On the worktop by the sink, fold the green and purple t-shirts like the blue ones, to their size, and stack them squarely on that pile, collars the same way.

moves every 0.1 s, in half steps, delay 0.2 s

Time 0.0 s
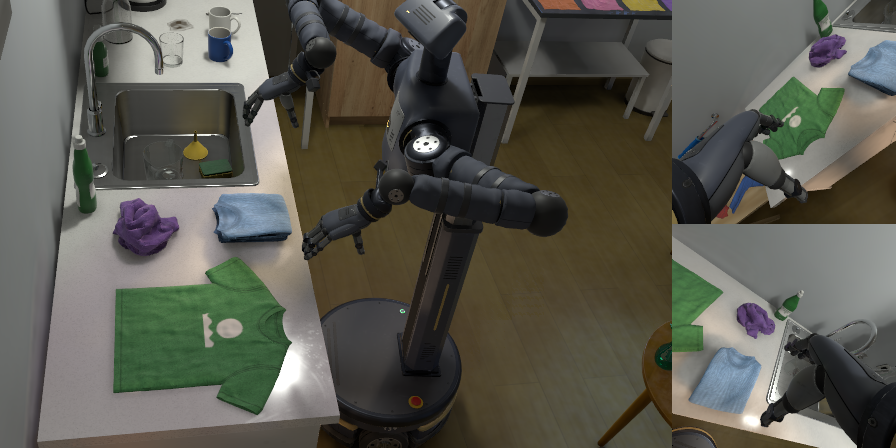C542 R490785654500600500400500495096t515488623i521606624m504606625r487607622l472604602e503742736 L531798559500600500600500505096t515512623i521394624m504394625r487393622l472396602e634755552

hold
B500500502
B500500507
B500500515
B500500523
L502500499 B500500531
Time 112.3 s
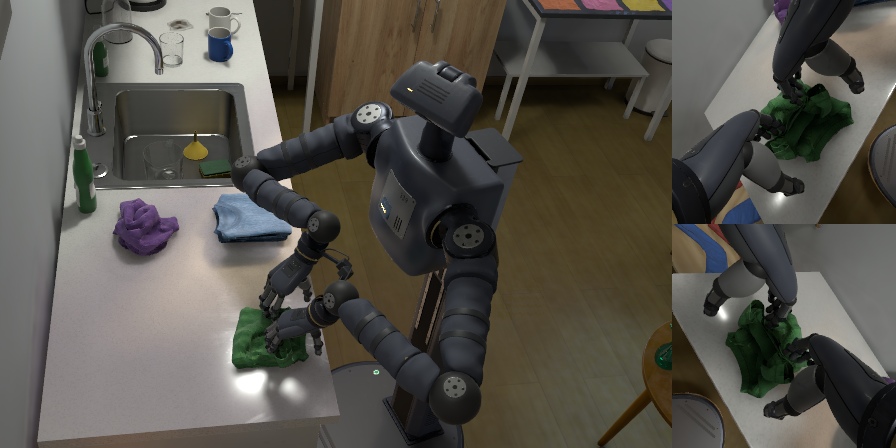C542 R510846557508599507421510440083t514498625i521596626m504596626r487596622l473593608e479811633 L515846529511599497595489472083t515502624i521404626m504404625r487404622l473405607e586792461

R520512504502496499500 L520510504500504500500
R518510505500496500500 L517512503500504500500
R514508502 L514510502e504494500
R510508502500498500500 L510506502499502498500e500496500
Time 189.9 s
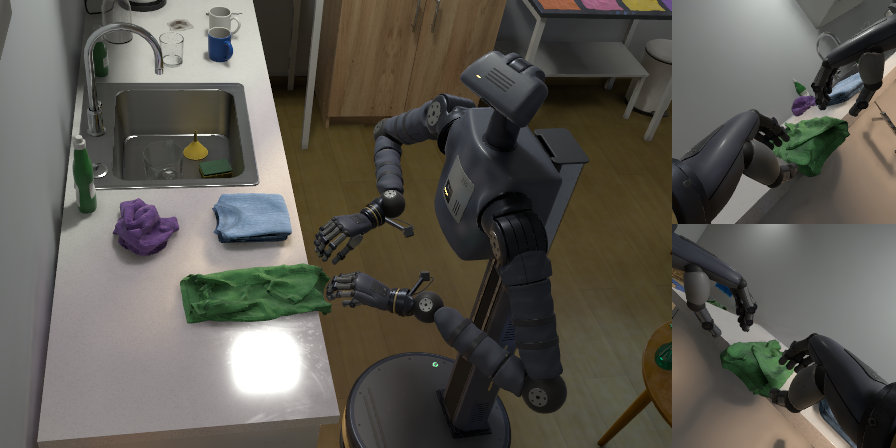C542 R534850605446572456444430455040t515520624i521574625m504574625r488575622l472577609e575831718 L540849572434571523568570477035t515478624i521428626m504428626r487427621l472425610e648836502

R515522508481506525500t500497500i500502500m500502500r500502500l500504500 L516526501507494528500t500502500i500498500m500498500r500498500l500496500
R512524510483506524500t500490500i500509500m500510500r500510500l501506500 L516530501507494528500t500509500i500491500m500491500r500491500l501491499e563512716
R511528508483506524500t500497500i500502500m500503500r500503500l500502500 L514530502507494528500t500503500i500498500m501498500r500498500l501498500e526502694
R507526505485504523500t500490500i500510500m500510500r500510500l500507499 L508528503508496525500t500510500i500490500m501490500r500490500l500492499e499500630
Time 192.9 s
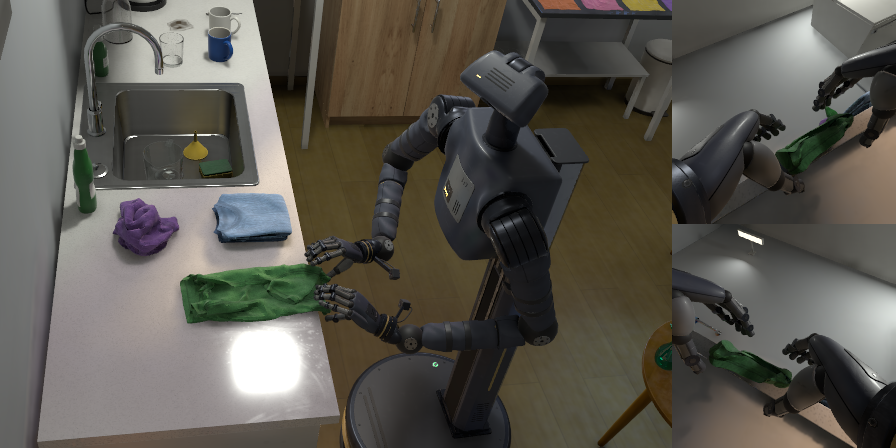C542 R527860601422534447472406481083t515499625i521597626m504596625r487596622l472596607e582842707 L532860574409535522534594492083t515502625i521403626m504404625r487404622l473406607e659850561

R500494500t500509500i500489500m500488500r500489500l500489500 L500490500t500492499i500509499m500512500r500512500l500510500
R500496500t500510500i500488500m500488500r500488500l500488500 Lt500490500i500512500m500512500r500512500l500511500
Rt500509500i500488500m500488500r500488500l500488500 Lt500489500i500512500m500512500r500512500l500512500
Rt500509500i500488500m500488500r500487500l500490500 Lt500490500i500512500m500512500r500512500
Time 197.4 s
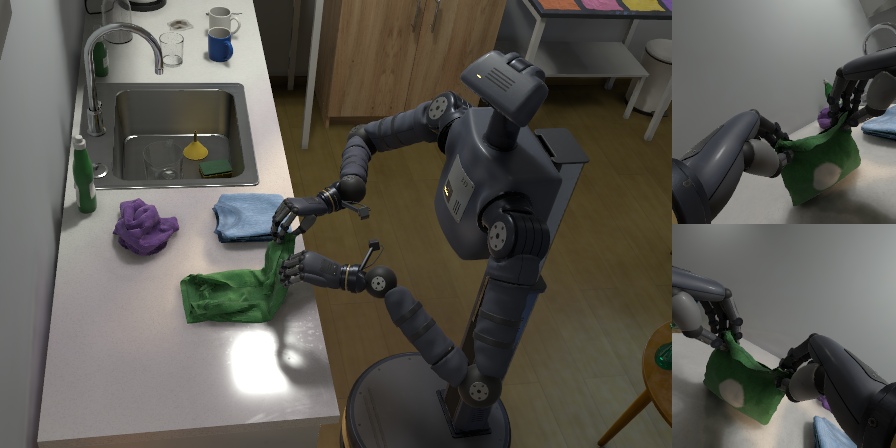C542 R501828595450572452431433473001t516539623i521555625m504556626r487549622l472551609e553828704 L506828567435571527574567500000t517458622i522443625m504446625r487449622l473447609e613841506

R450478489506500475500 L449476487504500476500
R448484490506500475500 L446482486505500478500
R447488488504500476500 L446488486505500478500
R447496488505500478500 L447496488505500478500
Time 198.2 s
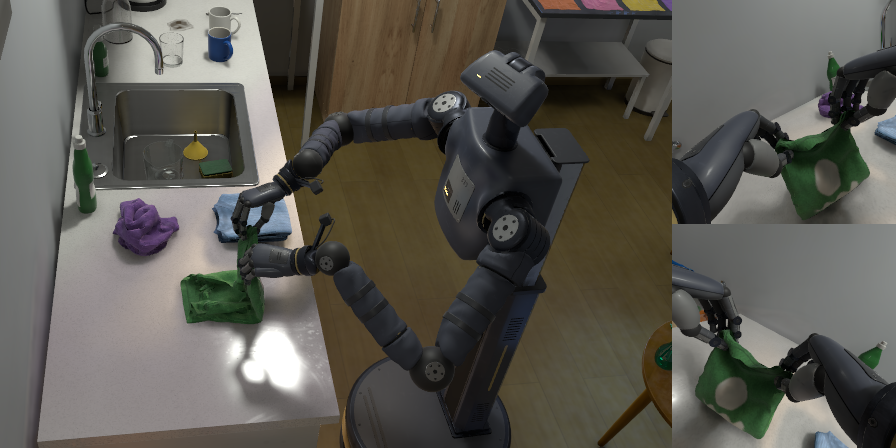C542 R481822590477587457413461469001t516539623i521555625m504555625r487549622l472551609e535812693 L487822562462587532592539503000t517458622i522443625m504446625r487449622l473447609e584826504

R451520491504502480500 L453518490504500480500
R454524491504502480500 L455524491503500483500
R458530492503500483500 L457530490503500483500
R461534492504500485500 L458536492503500483500
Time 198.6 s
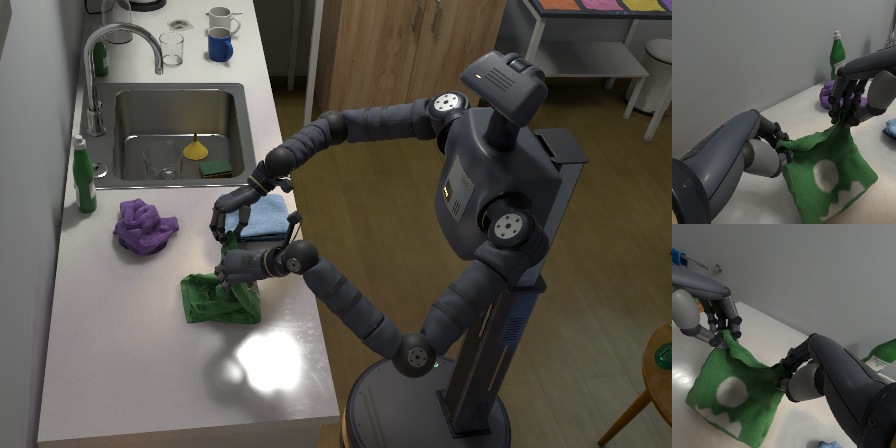C542 R469826588493591460408479468001t516539623i521555625m504555625r487549622l472551609e530808686 L475826560479591535598522503000t517458622i522443625m504446625r487449622l473447609e574821509

R461540492504500485500 L461538492503498483500
R463540493504500485500 L463538493502498486500
R466540494502500486500 L467540492502500486500
R473536495503500488500 L472536493503500488500
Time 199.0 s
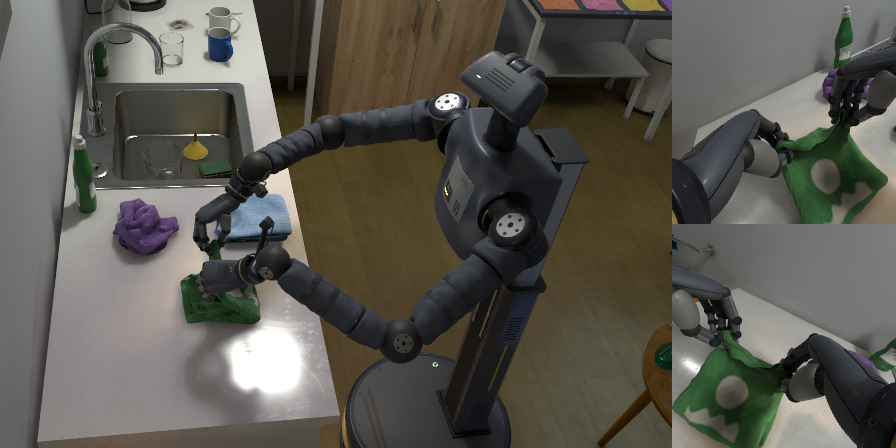C542 R461834586505592462406492468001t516539623i521555625m504555625r487549622l472551609e527806677 L466833558491592537600509504000t517458622i522443625m504446625r487449622l473447609e567817514

R479532497502502490500 L479530497502500490500
R486524498501502493500 L486524498501500493500
R490516498502500495500 L490516498499500494500
R495506498501500497500 L495508498
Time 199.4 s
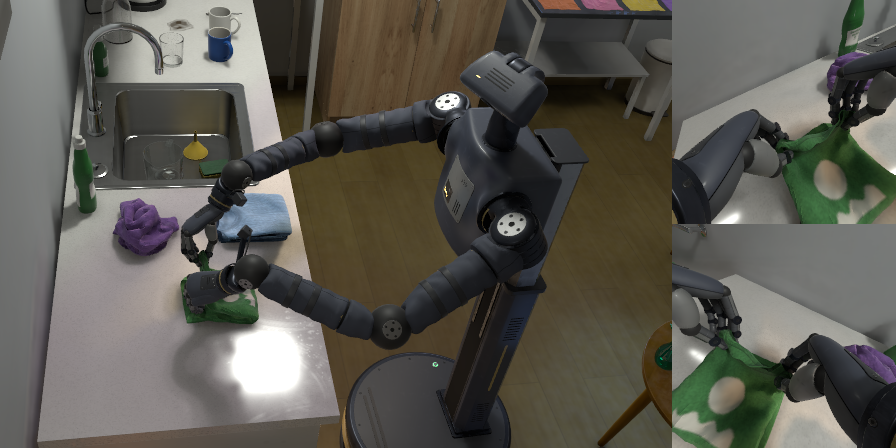C542 R455841585513592464405501467001t516539623i521555625m504555625r487549622l472551609e526806669 L461840557499592539600500504000t517458622i522443625m504446625r487449622l473447609e561814520

R500502500 L500502500500498500500
hold
hold
hold
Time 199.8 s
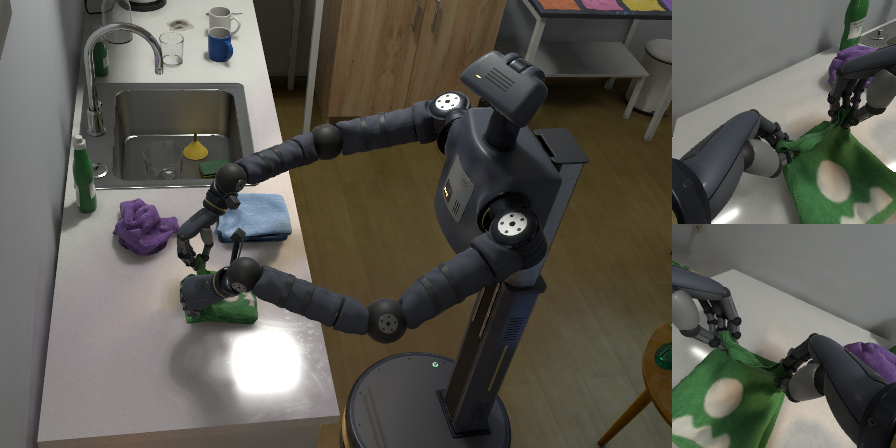C542 R454844584516592464405504468001t516539623i521555625m504555625r487549622l472551609e526805667 L459843556502592539600496504000t517458622i522443625m504446625r487449622l473447609e560812522

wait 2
R498500501501500497500 L500502500501500497500
R496502502502500495500 L497504499502502495500
R494504501501500493500 L494506501501502493500
R492508502502500490500 L491508500502500490500
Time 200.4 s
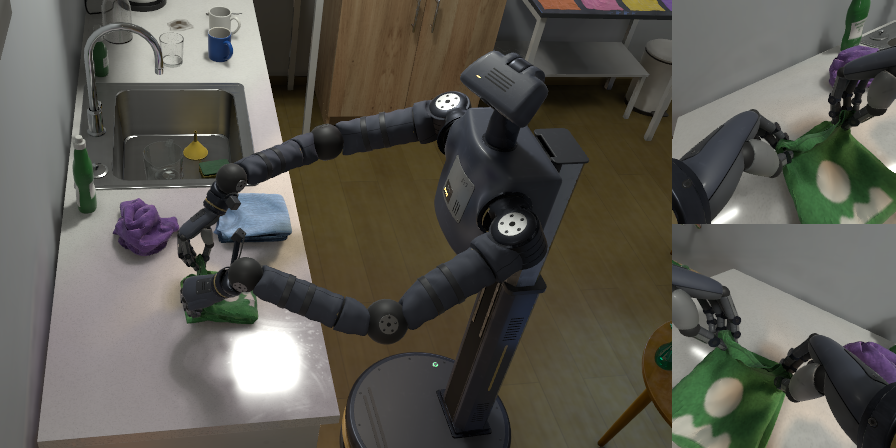C542 R454844585516592464405505468001t516539623i521555625m504555625r487549622l472551609e526805666 L459843556502592539600496505000t517458622i522443625m504446625r487449622l473447609e560812522

R490510503503500488500 L489510501503500488500
R489508501503500488500 L491510500502500486500
R489508501503500488500 L492508502501500488500
R492508502502500490500 L494508501502500490500
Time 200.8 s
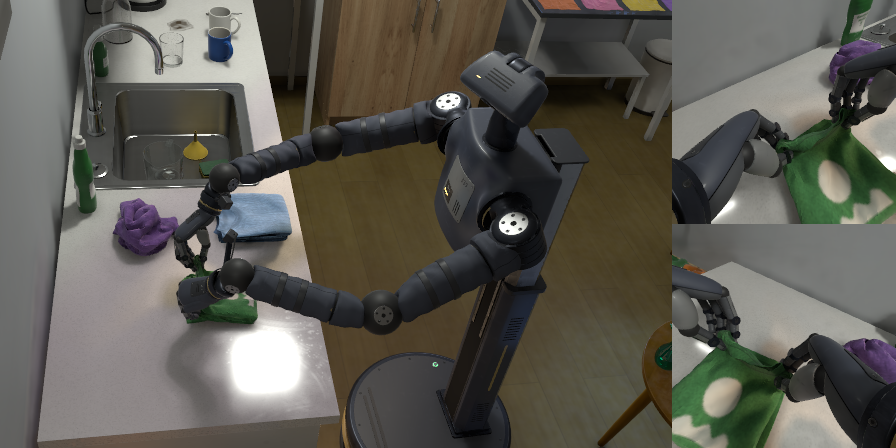C542 R452846585524591466406512468001t516539623i521555625m504555625r487549622l472551609e525803662 L457846556509591541599488504000t517458622i522443625m504446625r487449622l473447609e556809526

R494506501501500493500 L496508502502500490500
R496502502502500495500 L496504502
L498502501
hold
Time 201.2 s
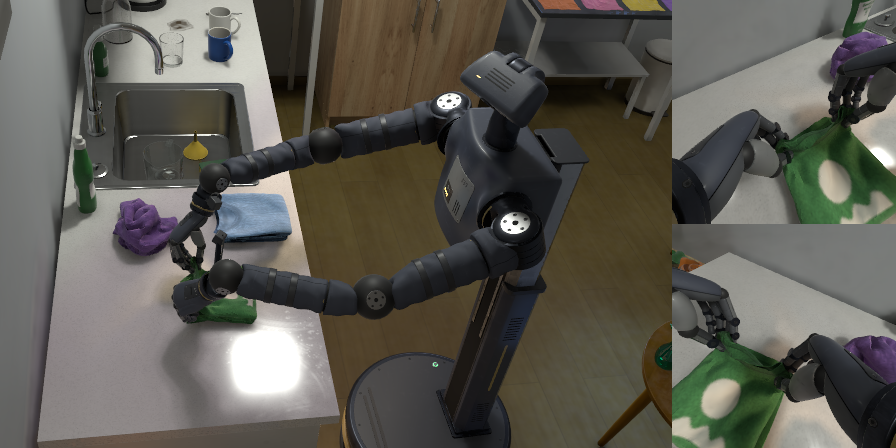C542 R450847585531589467407520468001t516539623i521555625m504555625r487549622l472551609e524800655 L456847557517589542598480503000t517458622i522443625m504446625r487449622l473447609e552803531

R500500500
hold
hold
Rt501514495i500492497m500496498r500503500l500503500 Lt500490496i499508497m500502498r500497500l500497500
Rt500502499i500501499m500502499r500508500l499507500 Lt499502500i499501499m500496500r500492500l500494500
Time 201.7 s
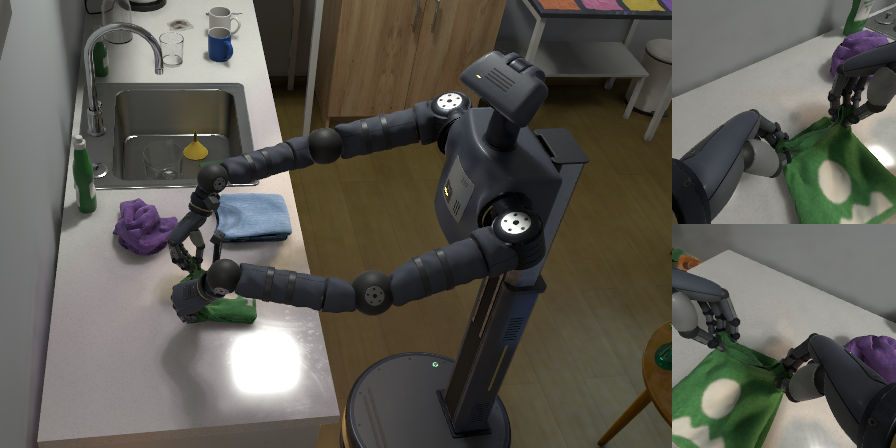C542 R450848585532589467408521468001t516539624i521555625m504555625r487549622l472551609e524799654 L456848557517589542598479503000t517458622i522443625m504446625r487449622l473447609e551802532

Rt500494501i500507500m500507500r500510500l500513500 Lt498510502i499496500m500493501r500489500l500491500
Rt499492501i500508500m500507500r500508499l500509500 Lt499511502i500495500m500493501
Rt499491501r500507500l501507500 Lt499510502l500494500
Rt500496500 Lt500504501
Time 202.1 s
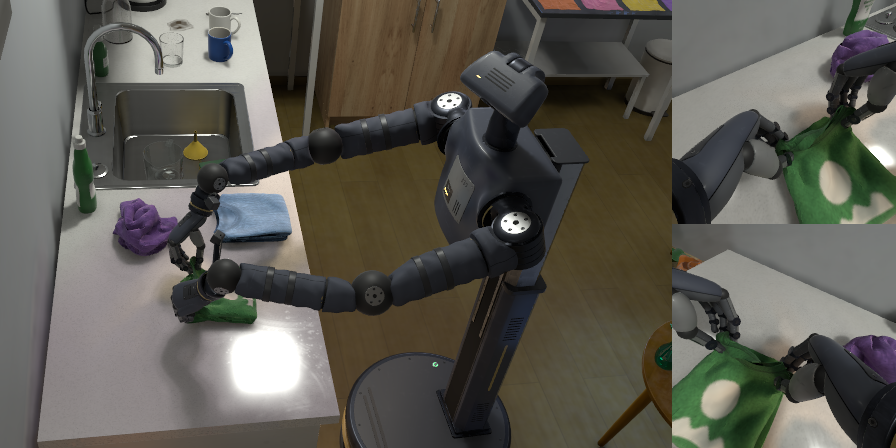C542 R450848585532589467407521468008t516536624i521559625m504559625r487557622l472561609e524799654 L456848557517589542598479503007t515463623i521441625m504441625r487440622l473440609e551802532

Rt500499500i500500501 Lt500501500
Rt500497500i500503500m500504500r500505500l500504500 Lt500503500i500497500m500496500r500496500l500495500
Rt500493500i500507500m500507500r500508500l500508500 Lt500507500i500493500m500492500r500492500l500492500
hold
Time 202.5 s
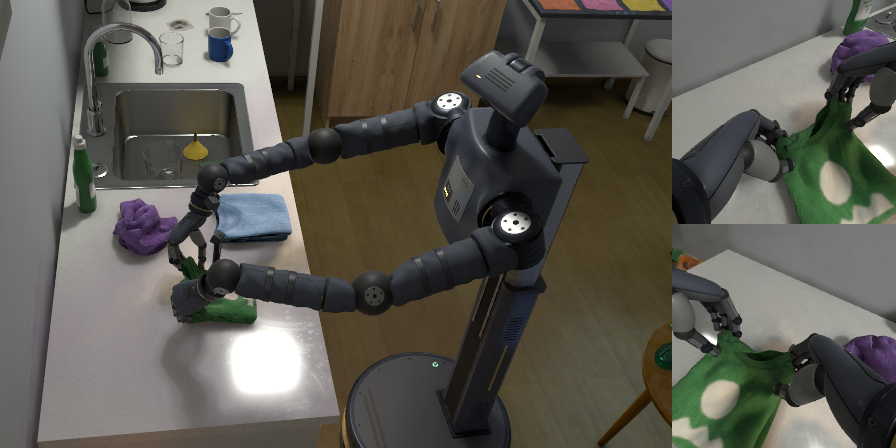C542 R450848585532589467407521469018t515530624i521563626m504563625r487563622l472565609e524799654 L456848557517589542598479503017t515469624i521437625m504437626r487437622l472435609e551802532

hold
hold
hold
hold
hold
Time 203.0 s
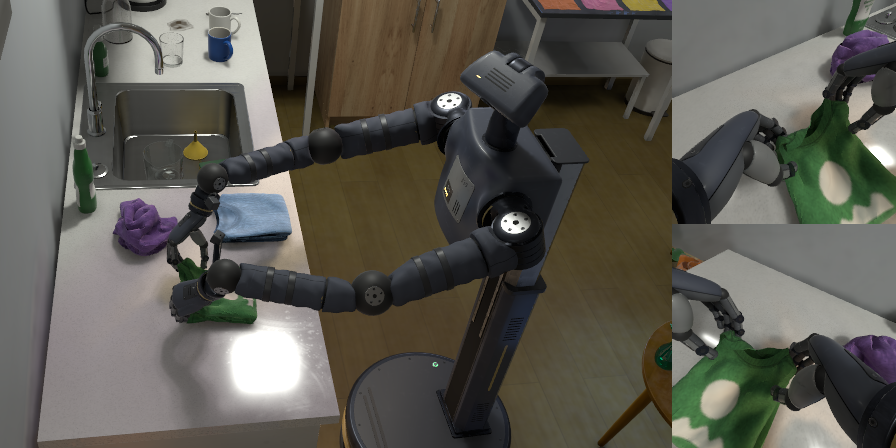C542 R450848585532589467407521469031t515524624i521570625m504569625r487570622l472573609e524799654 L456848557517589542598479503031t515476625i521430625m504430626r487430622l472428609e551802532

R495500504t500498500i500502500m500502500r500502500l500502500 L497500495t500502500i500498500m500499500r500498500l500498500
R492500511t500496500i500504500m500505500r500504500l500504500 L495500489t500504500i500496500m500497500r500497500l500496500
R487500515498502501500t500495500i500505500r500505500l500505500 L494500483t500505500i500495500m500495500r500495500l500495500
R485500519i500503500m500504500 L494500478t500503500i500497500m500497500r500497500l500497500
R485500525499500503500t500497500i500502500r500503500l500502500 L496498473500498500500t500503500i500497500m500497500r500497500l500497500
R490498529500500504500 L498498468499498503500
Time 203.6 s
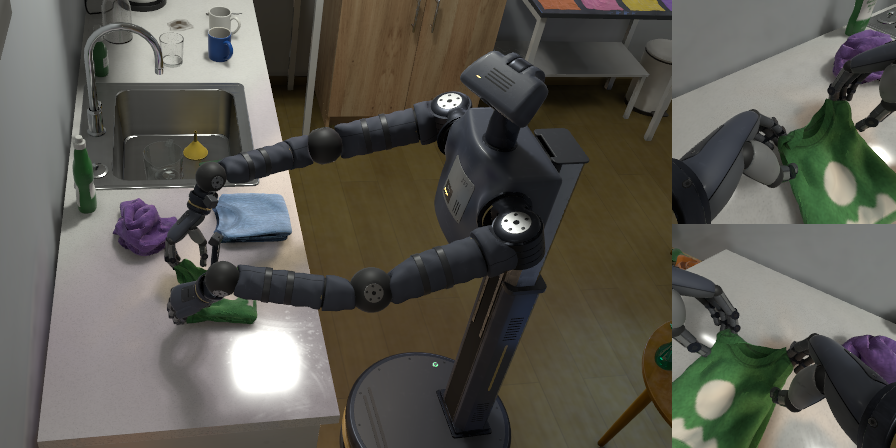C542 R449848587531589467407521469039t515520624i521574625m503574625r487574622l472576610e524799654 L455848555517589542598479503038t515479625i521427625m504427626r487426622l472424609e550800533

R492496535500500504500i500501500 L502496459
R494490534497500504500 L505492460500500504500
R495488531498500505500 L506488462498500505500
R495486527500500504500r500499500 L507486468498500505500i500501500l500501500
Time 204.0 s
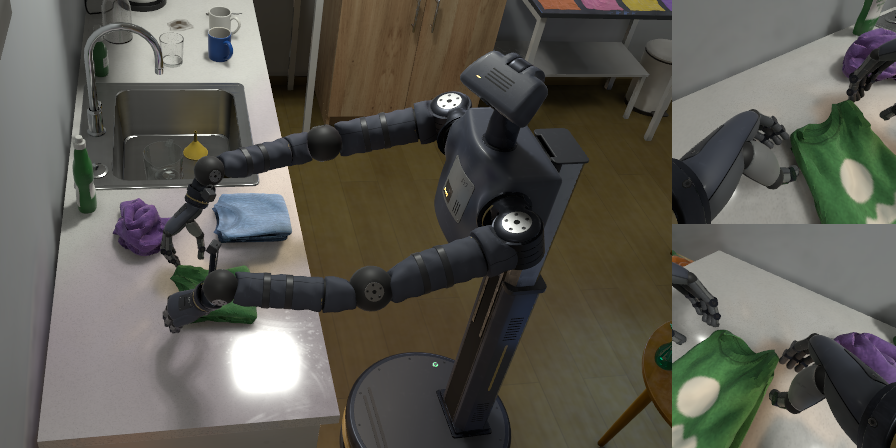C542 R446847593529590467407518469043t515518624i521576625m503576625r487577622l472578610e524799658 L455847548516589542598480504043t515482624i521424625m503424626r487424622l472421609e550798531

R500484518499500507500e500498536 L506482479499500507500
R503480512497500508500r500497500l500498500e501500539 L508480489500500509500t500498500i500503500m501503500r500503500l500503500
R512476510498500510500t501506500i500497500m501498500e506508544 L515476495498500510500t501493499m501502499
R520472508499500512500t500503500i500496500m501497500r500497500 L521472497497500512500t500496500i500503500m500504500r500504500l500503500e534528455
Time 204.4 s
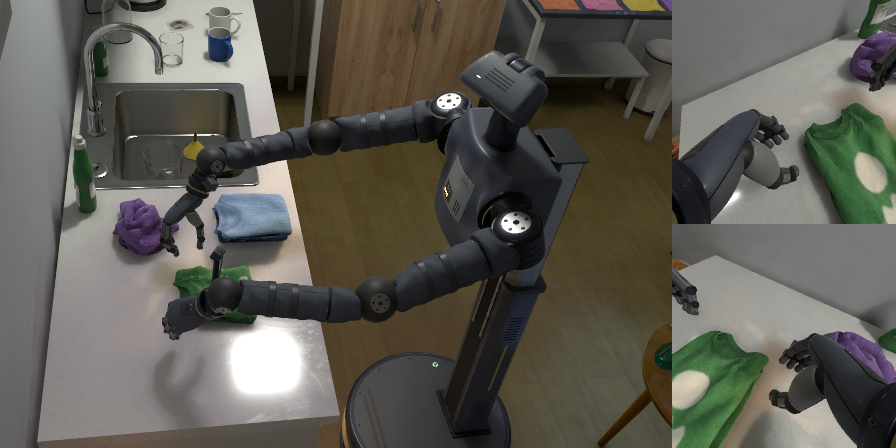C542 R445844599525590466406514469043t515518624i521576625m503576625r487576622l472578610e524800666 L455844541512590541599485504043t515482624i521424625m503424626r487423622l472422609e553801525

R523472506497500512500t500504500i500497500m500499500r500497500l500497500 L522472500497500512500t500496500m500502500l500502500
R522476505496500511500t501510498i500494499m500497499r500497500l500496500 L523476502499500512500t500491498i499505499m500503499r500503500l500503500
R518480505497500508500t500501500i500499500m500499500 L520480504500500509500t500499500i500501500m500501500
R512486503498500505500t500507499i500495500m500497500 L512486503498500505500t501493499i500504500m500503500
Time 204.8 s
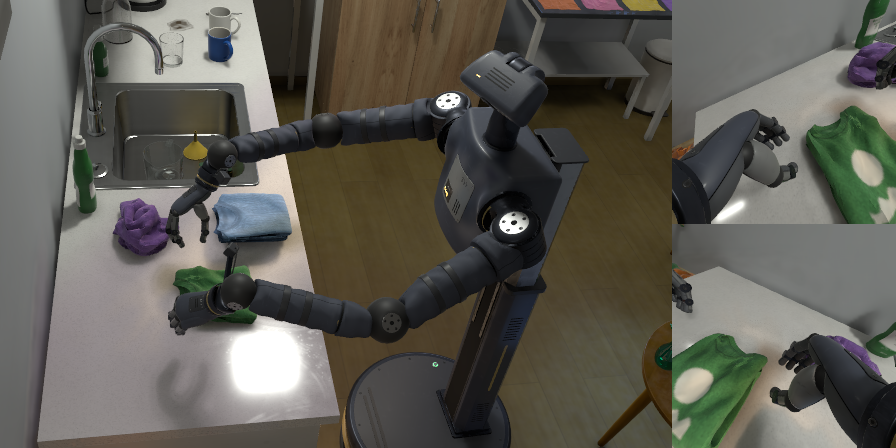C542 R448839601517592464405506469037t515521624i521573625m504573625r487573622l472576610e526802676 L459839540504592539600494505035t515477624i521428625m504428625r487428622l472425609e560807516

R505492502t499497501i500500501 L505492502t500504501i500500501m500501501
Rt500505499i500497499 Lt500495500i500503500m500501500
R500500500t500496501i500501500 Lt500505501i500499500
hold
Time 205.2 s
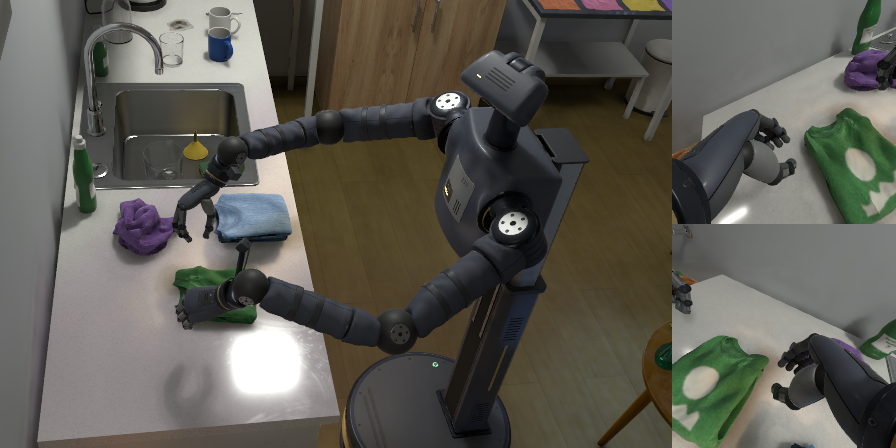C542 R451836601513592463405501469028t515527624i521569625m504571625r487571622l472573610e527803680 L462836541500592538600498505026t515472624i521431625m504430625r487429622l472427609e563810513

R502500499501498502500t500498501i500500501m500498501r500497500l501498500 L501500502501502502500t500502500i500499500r500502500l500502500
R503498496504496503500t500505499i500498500m500499500 L504500505498504501500i500502500m500502500
R508500494505492502500t500504500i500496500m500497500r500497500l500497500 L506500508496508500500t500496500i500504500m500504500r500505500l500504500
R514502487508488503500m500499499r500495500l500495500 L508500512492512502500t500496500i500504500m500505500r500505500l500505500
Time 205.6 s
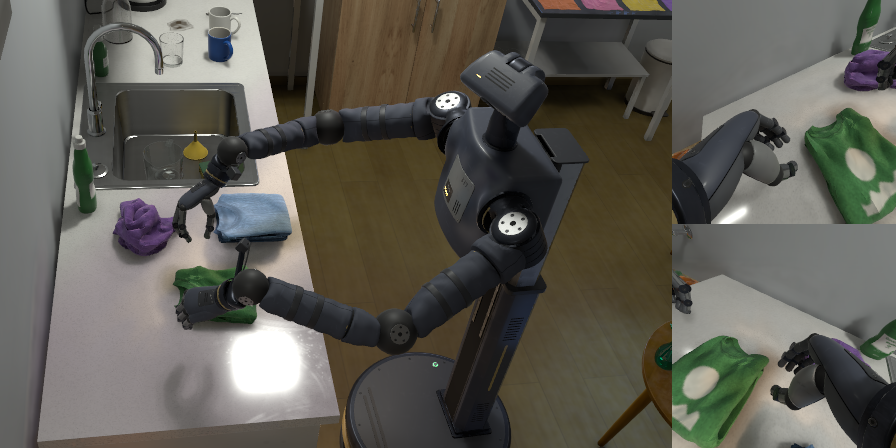C542 R451836601513592463405501468030t515524624i521569626m504570625r487570622l472572610e527803680 L462836541500592539600499504030t515475624i521431625m504430625r487430622l472428609e563810513

R519504484511484504500t500507498i500495498m500497499r500494500l500493500 L511502517490516503500t500496500i500504500m500505500r500506500l500505500
R523506480512480507500t500504500i500494500m500495500r500494500 L514508524487520502500t500496500i500505500m500505500r500506500l500505500
R526510476513478509500i500496500m500496500r500494500l500494500 L518510529486524503500m500505500r500506500l501506500
R528514475515476508500t500500501m500496501r500494500l500494500 L519514531484524503500t499497500i500505500m500505500r500506500l501506500
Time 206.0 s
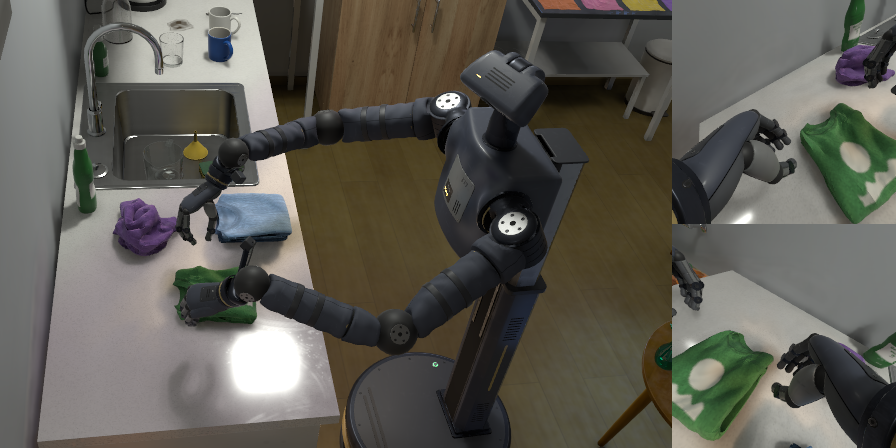C542 R453836599514594470408501461022t515530624i521564625m504567625r487564622l472566610e526802679 L463836543502594534600500496021t516471624i521435625m504435625r487436622l472433609e563810513

R528516475515476508500t500503500i500495500m500496500r500494500l500494500 L518516529482522504500t499496500i500505500m500505500r500506500l500505500
R530518474514478511500t500504500m500496500r500494500l500494500 L519520531482522504500t500496500i500505500m500505500r500506500l500505500
R532522473514478511500t500504500i500495500m500495500r500494500l500494500 L519522531484522503500t500496500i500505500m500505500r500506499l500505500
R532528473514478511500t500504500i500495500m500496500 L520526532485522505500t500496500i500505500m500505500l500505500
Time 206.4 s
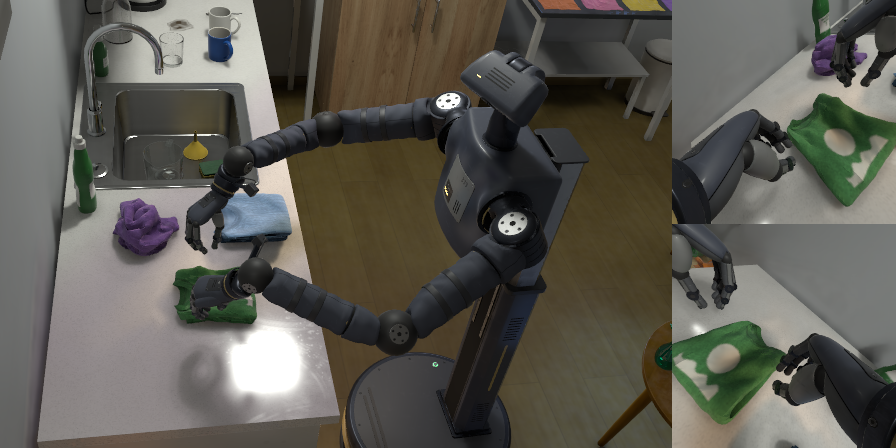C542 R459839594512598482416500446013t515533624i521560625m504562625r487557622l472559610e526802677 L467839549504598521598500479011t515467624i521441625m504442625r487444622l473440609e564811513

R530532474514480511500t500504500i500495500m500495500 L518532533485520505500t500496500i500505500m500505500l500504500
R527536478512482510500t500504500i500496500m500495500 L517536530485518505500t500495500i500504500
R523534480509484509500t500504500i500497500m500495500 L515534526487514506500t500495500
R517528485506488508500i500499500m500498500 L512526521491512504500t500498499i500503499
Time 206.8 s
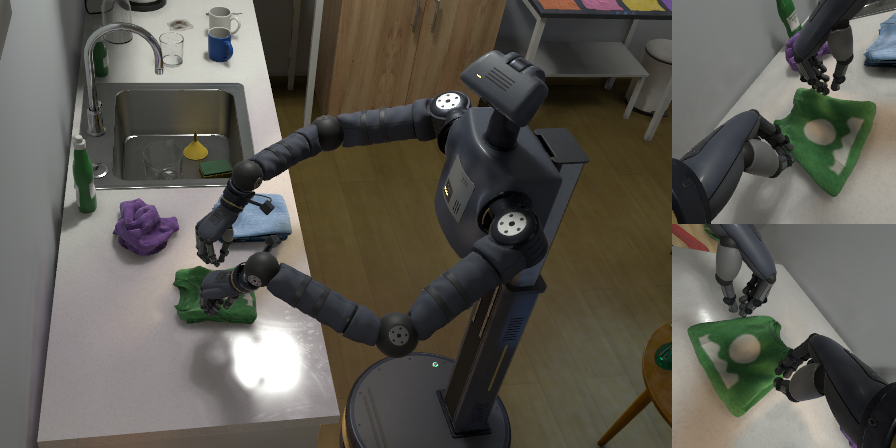C542 R465845589505600494426500433002t515538624i521553626m504556625r487551622l472553610e526804674 L471845555503600509593500464000t515462624i521447626m504448626r487449621l472446609e565814514

R513520489504494505500t500507498i499494498m500499499r500496500l500496500 L509520514495508503500t501490497i499507498m500504499r500504500l500503500
R508510494503498501500t501516494i499489496m500496498 L505512506t502482493i499511496m500506498l500504500
Rt503524490i499486494m500494497 Lt503477490i498514494m500507496
R500500500 L500498500
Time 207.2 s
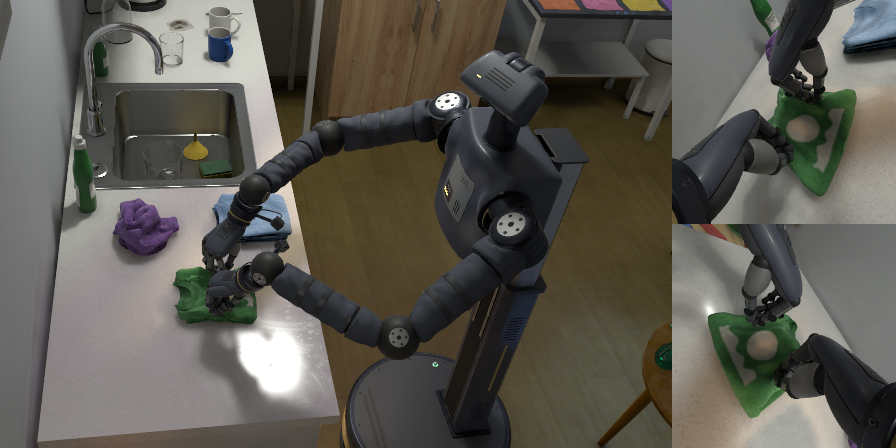C542 R469851586500600500432500427000t515540625i521550626m504552625r487550622l472552610e527807672 L474851559500600501590500455000t515459624i521449626m504450625r487450621l472448609e566817515

Li499514494m501506497
Ri495492496m501494498
Rt503515493
hold
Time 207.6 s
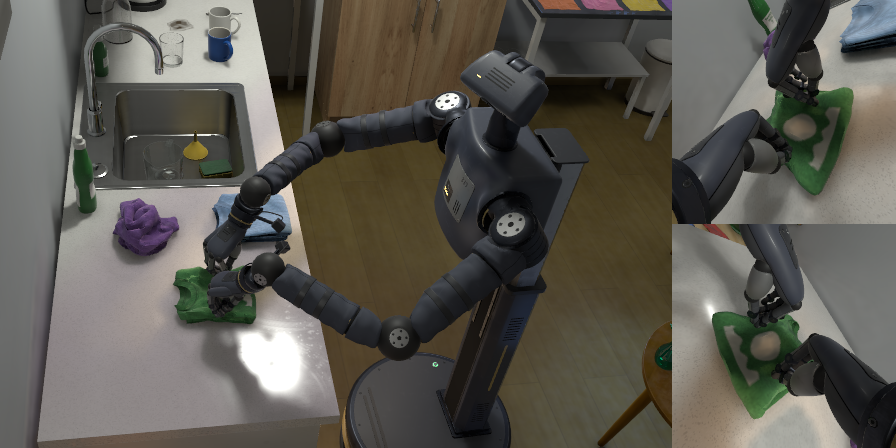C542 R469852586500600500432500426000t514549622i525545624m503551624r487547622l472549610e527807672 L474852559500600501589500455000t513456623i519448626m503452625r487453621l472451609e566817515

R500502500i497490495 L500500500
R500504500 L500502500
R500504500
R500504500i495493497
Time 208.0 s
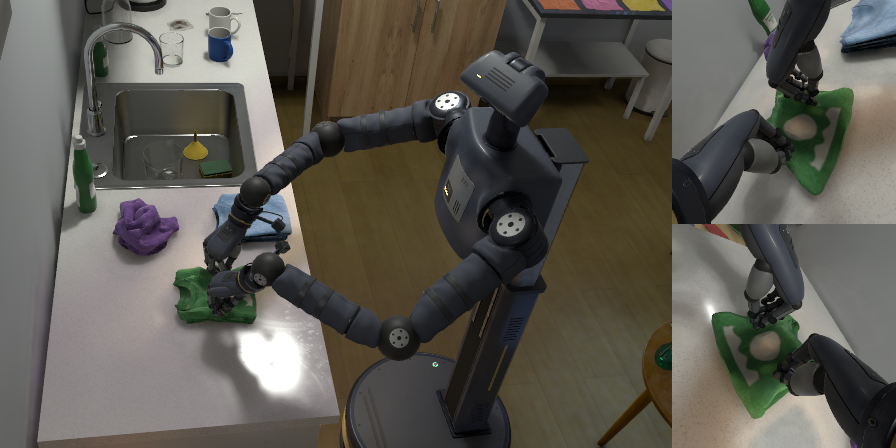C542 R469852586500600500432500427000t514550622i523546624m504551625r487547622l472549610e527807672 L474851559500600501589500455000t515455623i522449626m504452625r487453621l472451609e566817515

R500504500 L501502502
Rt503514493i496491496
Ri498489495 L500502500
R500502500
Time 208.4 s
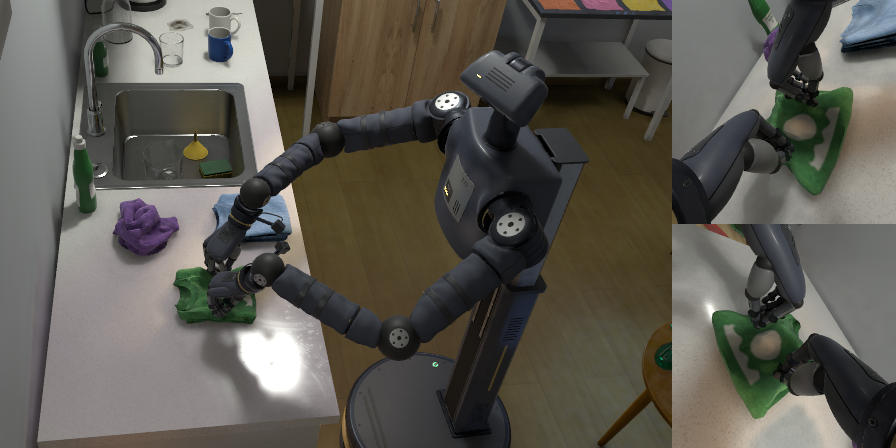C542 R469853586500600500432500427000t513550621i521547625m504552626r487547622l472549610e527807672 L474852559500600501589500455000t515455623i522449626m504452625r487453621l472451609e566817515

L500502500
R503502501 L503502501
R508502503i502489495 L510502502
R518502505 L517502503
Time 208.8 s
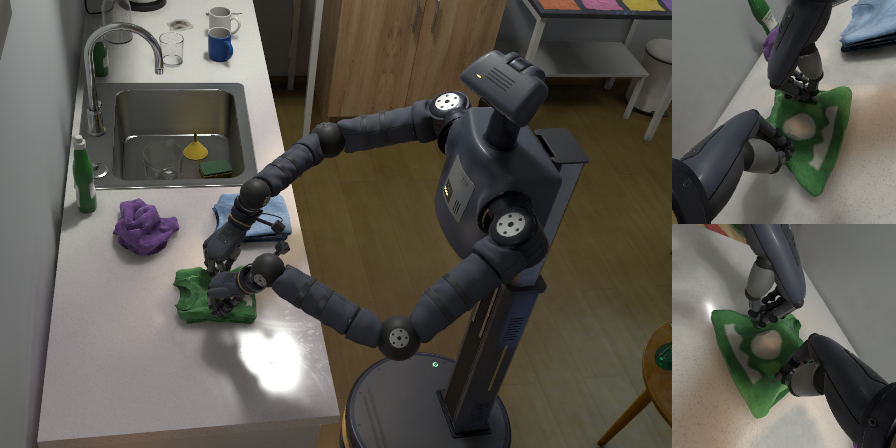C542 R469853586500600500432500427000t510549621i518546624m503553626r487547622l472549610e527808672 L474852559500600501589500455000t515455623i522449626m504452625r487453621l472451609e567817515

R528502507 L525502506
R535502508 L534502506498500501500
R543504510 L542500508
R547502510 L547502510
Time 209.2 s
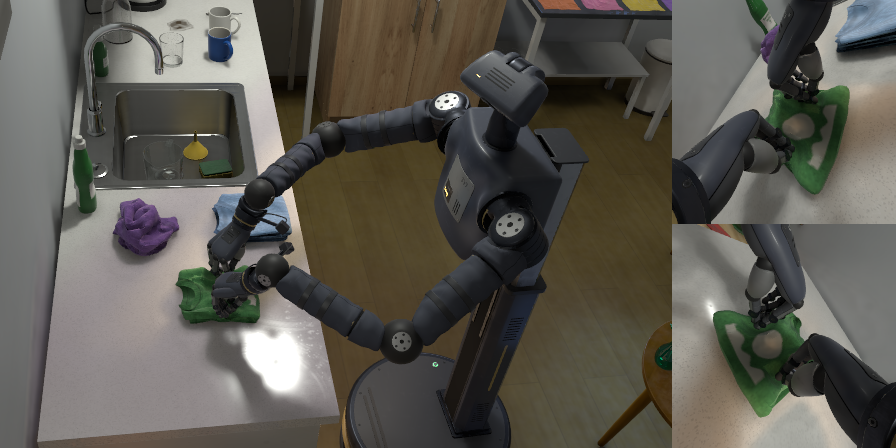C542 R472854586500600500432500427000t509549621i518546624m503553627r487547622l472549610e528809674 L477853560500600501589501455000t515455623i522449626m504452625r487453621l472451609e569819514

R548502512 L548502512
R548504512 L548502512
R548504512500498500500 L548502512
R550504511 L549502509
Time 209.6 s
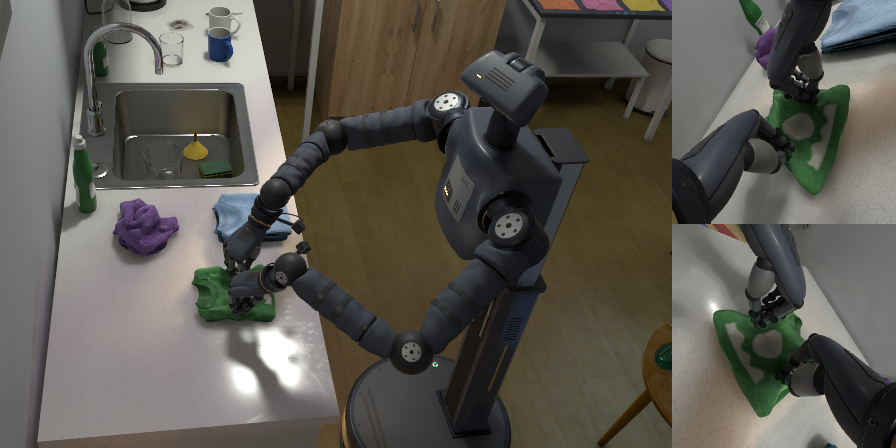C542 R481854588500600500432500427000t510549621i518546624m503553627r487547622l472549610e530811680 L485853562499600500589501455000t515455623i522449626m504452625r487453621l472451609e574822510

R550502511 L547502510
R550502511 L547502510
R548504512 L548502512
R548502512 L548504512
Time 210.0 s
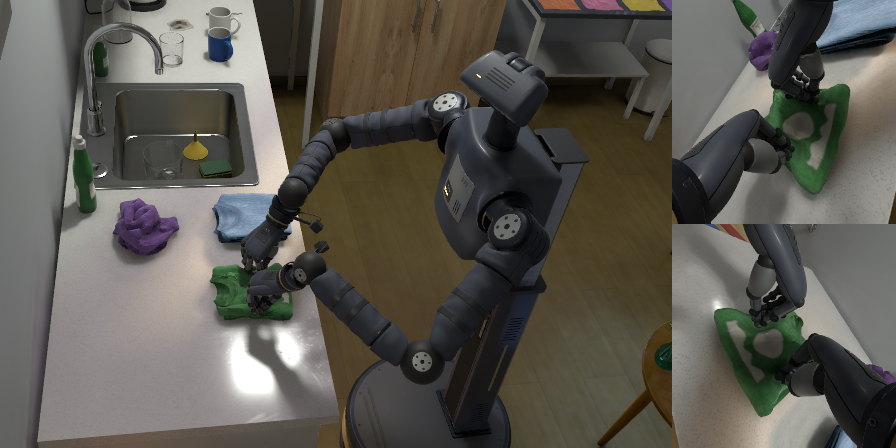C542 R493855591499600500433499426000t510549621i518546624m503553627r487547622l472549610e533813686 L497853565499600500589501455000t515455623i522449626m504452625r487453621l472451609e580825506

R550502511 L548504512
R548504512 L547504510
R547504510 L547504510
R547502510 L547504510
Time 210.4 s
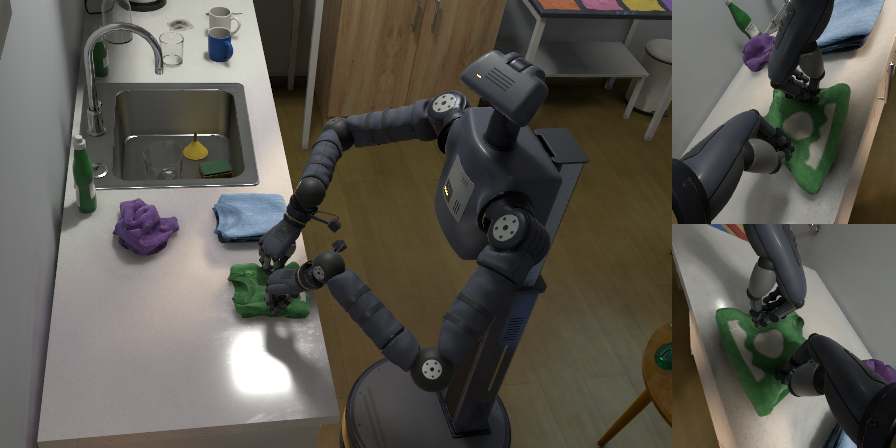C542 R502855593499600500433500426000t510549621i518546624m503553627r487547622l472549610e536815691 L506854567499600500589501455000t515455623i522449626m504452625r487453621l472451609e586827503

R543502510 L542506508
R535504508 L533504508
R525502506 L525502506
R518502505 L517502503
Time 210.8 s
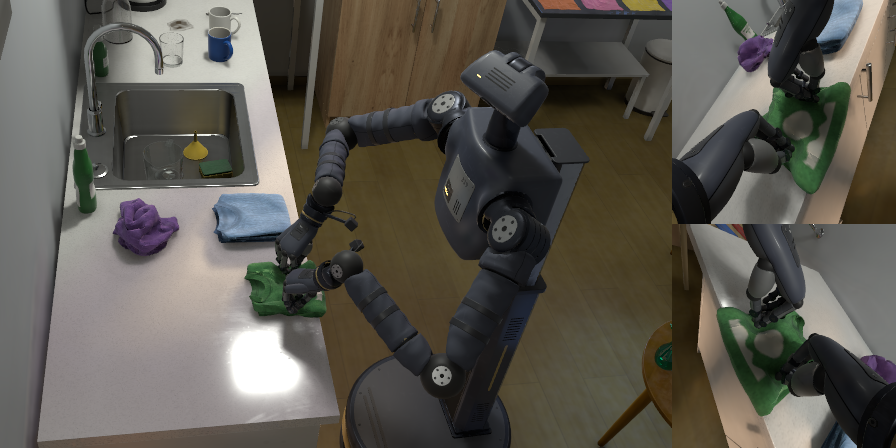C542 R513855596499600500433499426000t510549621i518546624m503553627r487547622l472549610e539817694 L517855569499600500589501455000t515455623i522449626m504452625r487453621l472451609e592829501

hold
L503502501
hold
hold
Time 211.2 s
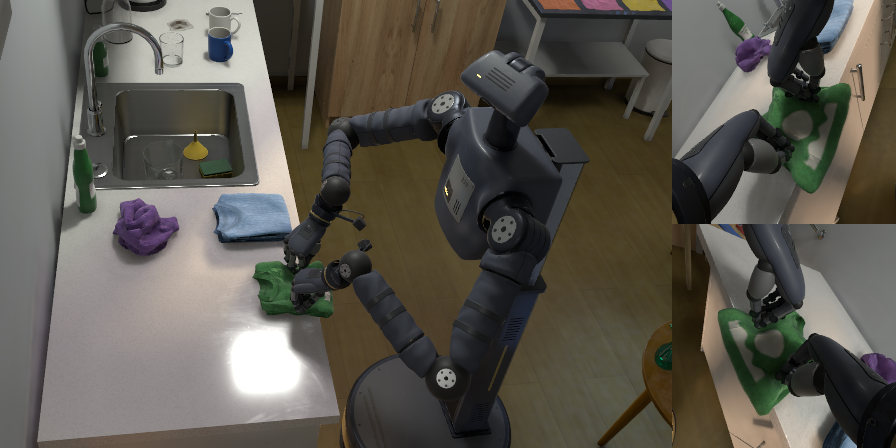C542 R517855597499600500433500426000t510549621i518546624m503553627r487547622l472549610e540818695 L521855570499600500589501455000t515455623i522449626m504452625r487453621l472451609e594829501

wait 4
R500494500498502501500 L500492500501500502500
R503484501 L503482501502500504500
R504472503495502504500 L506472499503498505500
R505466502492502506500 L510466497504496507500
R512472505489504510500 L517470498506496513500
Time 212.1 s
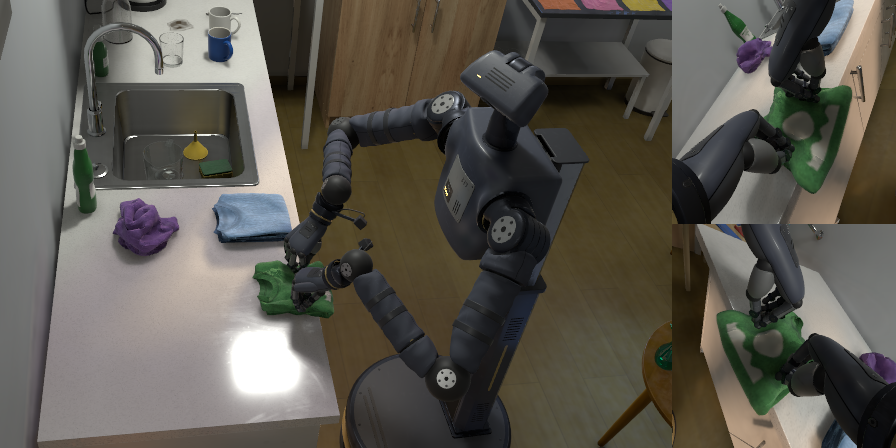C542 R517854597499600499432499427000t510549621i518546624m503553627r487547622l472549610e540818695 L521853570498600501589502455000t515455623i522449626m504452625r487453621l472451609e594829500

R517482507488504512500i501490496 L521480498508496516500t503482492
R522488509486504516500t507508497i502494498m501494497r500503500l500503500 L526490498510496520500t502488495i498509496m500502498r500497501l500497500
R528490511482506518500t506498501i502500500m501498498r500506500l498507501 L529492499511496522500t501498499i499502498m500497499r500494501l499495500
R530494512480506519500t505484503i502516502m500508498r499517502l500512500 L533494499511494523500t501512501i499491500m500492499r499486501l499486501
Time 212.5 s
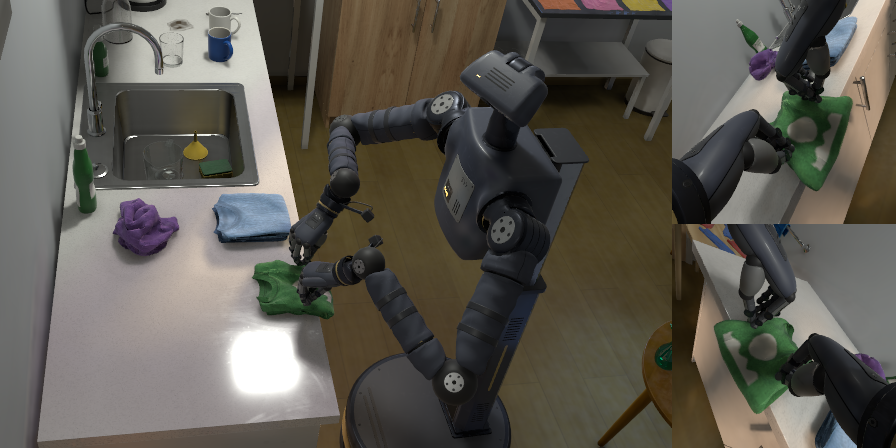C542 R519848598492599492431489429000t509549621i518546624m503553627r487547622l472549610e542818699 L524848570490599505590511458000t515455623i522449626m504452625r487453621l472451609e598829498

R531496514479504521500t504490503i501508501m500502499r500506500l501505499 L536494500511494528500t500506502i499496500m500494501r500493500l500494500
R531498514479504521500t503481503i502516502m500509500r501508499l501510499 L536496500511494528500t500513501i500489500m500488501r501492499l501490500
R531498514479506521500t503491501i501507501m500502500r501501499l501504500 L534498501511496528500t500505500i499496500m500494501r501497499l501496499
R528500511480506523500t500488500i500512500m500510500r500509499l499511500 L529500499511496528500t500511500i499489500m500488500r501490500l499489500
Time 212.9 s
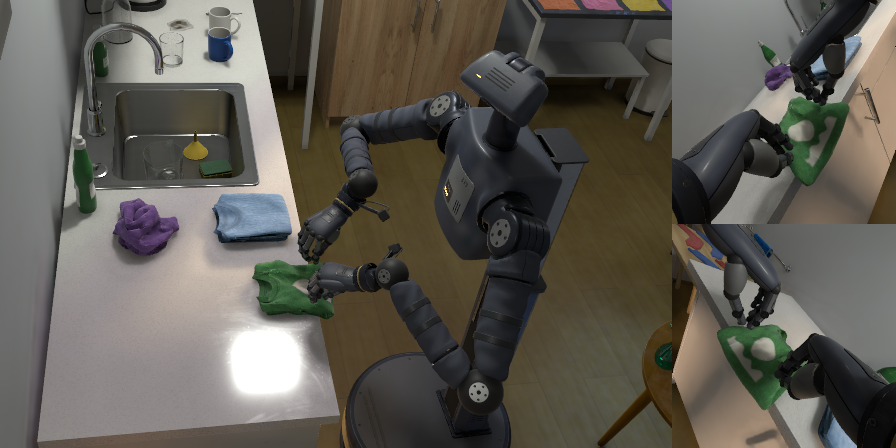C542 R525846600478595479431469434000t512542623i521553625m503558625r487559623l472558610e550823706 L530846570472595512588531463002t515462624i522444625m504445624r487442622l471441610e613831494

R524502508480504523500t501497501i499503500m500502500r500503500l500503500e553520527 L526502498511494528500t500503500i500497500m500497500r500496500l500497500
R520504508480504523500t501491501i499510500m501509500r500510500l500509500 L522506500511494528500t500509500i500491500m500491500r500490500l501490500
R516508510480506523500t501497500i500503500m501503500r500504500l501503500 L520508499510494531500t500503500i500498500m500498500r500497500l501497500
R515514508479508526500t500490500i500510500m500510500r500511500l501510500 L517512498511494532500t500510500i500490500m500490500r500490500l501490500
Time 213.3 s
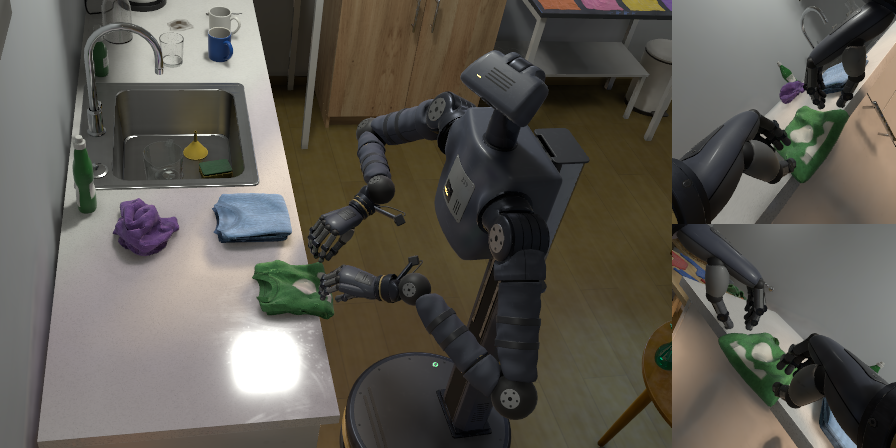C542 R530846602462586466436449443021t514529624i521565626m503565625r487565621l472567609e562828713 L536845570452586519581551470022t515471624i521435626m504434625r488435622l471432610e631833495

R515518508478508528500t500498500i500501500m500501500r500501500l500501500 L518518500511492532500t500503500i500498500m500498500r500498500l500498500
R517520507476506529500t500491500i500508500m500508500r500508500l500508500 L518522500510492535500t500510500i500490500m500491500r500491500l500491500
R515524508476506529500t500498500i500502500m500502500r500501500l500502500e557520503 L517526498510494535500t500503500i500498500m500498500r500498500l500498499
R514526506478506528500t500490500i500510500m500510500r500510500l500510500 L517528498510494533500t500510500i500490500m500490500r500490500l500490499
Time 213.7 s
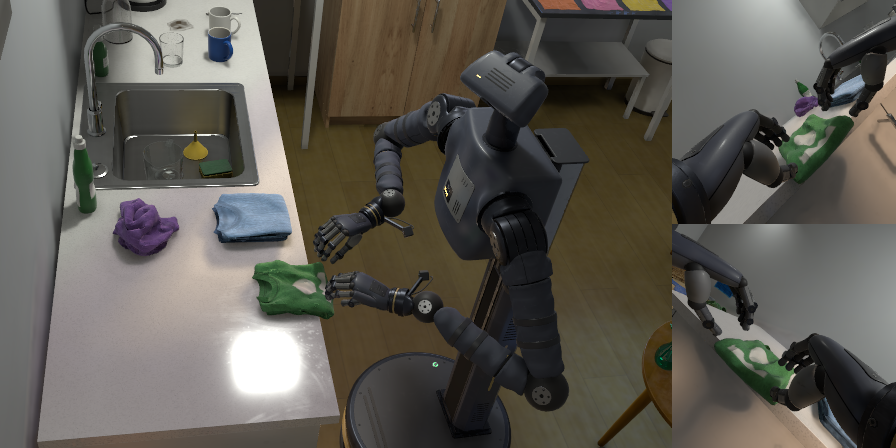C542 R533848603445571456444430456036t515521625i521572626m504573626r487573622l473575610e577833717 L539847570433571523567571479037t515479624i521427626m504427625r488427622l473424610e653838507

R512526505480506528500t500498500i500502500m500501500r500502500l500502500 L515530499509494531500t500502500i500498500m500498500r500497500l500498500
R511524504484506526500t500491500i500509500m500509500r500509500l500508499 L513528500507494528500t500510500i500490500m500490500r500490500l500491500
R509522505485504523500t500498500i500502500m500502500r500502500l500502500 L510526502506494526500t501503500i500498500m500498500r500498500l500498500e507504619
R506520504488504517500t500490499i500509499m500510499r500509500l501507500 L507522501505496520500t501509500i500491500m500491500r500491500l501494499
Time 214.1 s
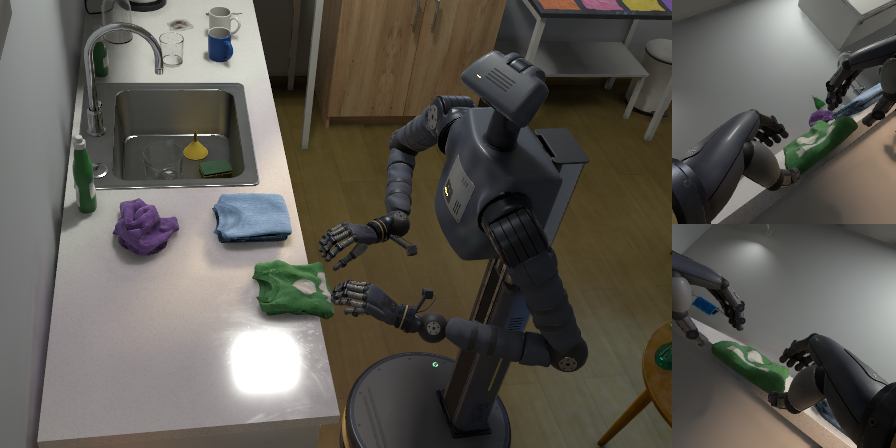C542 R536853604430551449459414470050t515515625i521579626m504579626r487580622l472582610e587837716 L542852570417550524549586487052t514487624i521420626m504420625r488419622l472417609e671843541

R504518500491502513500t500492499i500508499m500508499r500508500l501505499 L503518501503498516500
R496514495495502507500t500493500m500507500 L494512501503498510500e486508513
R484510490l500503499 L483508502l499497499e481512494
R467508483l500501500 L464506504e468520476
